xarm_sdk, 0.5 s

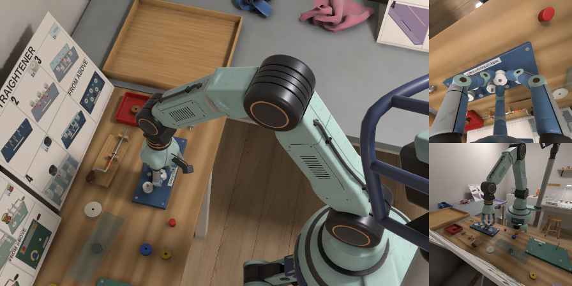R 396 -201 51, 1 0 -100, 94 35 0, 20, tips 0 -19 146, 16 9 146, -15 8 146. Base. Camera 327 500 1242, -5 -55 -83, -100 2 4
arm.set_servo_cartesian([395.9, -201.2, 50.9, 179.8, 0.4, 110.2])
arm.set_gripper_position(120)
arm.move_thumb(0.0, -18.7, 146.1)
arm.move_index(15.8, 9.4, 145.7)
arm.move_middle(-15.2, 7.7, 146.3)
base.move(0.0, 0.0, 0.0)

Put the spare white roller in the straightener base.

arm.set_servo_cartesian([395.8, -201.2, 36.3, 179.8, 0.4, 110.2])
arm.set_gripper_position(33)
arm.move_thumb(0.0, -11.0, 142.9)
arm.move_index(6.5, 4.1, 141.3)
arm.move_middle(-4.8, 1.2, 140.5)
